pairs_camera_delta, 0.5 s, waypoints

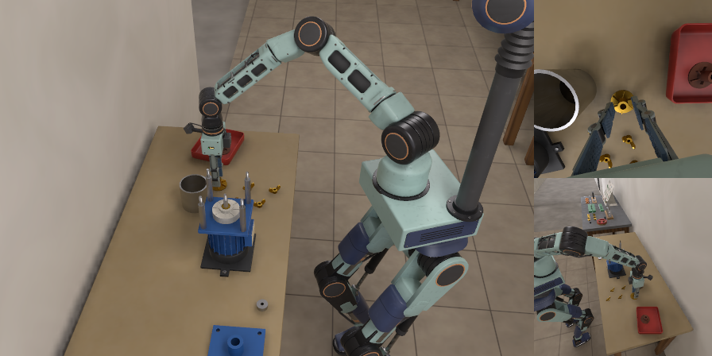R -158 -7 1771, 1 74 67, 9 -67 74, 39. Base. Camera 1212, 0 -75 -66

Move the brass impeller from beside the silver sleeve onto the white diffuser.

position x=+0 y=+2 z=+2 rotation rx=+0.3 ry=-0.5 rz=+0.2 grip=-30 | base forward=+0 left=+0 turn_left=+0.0
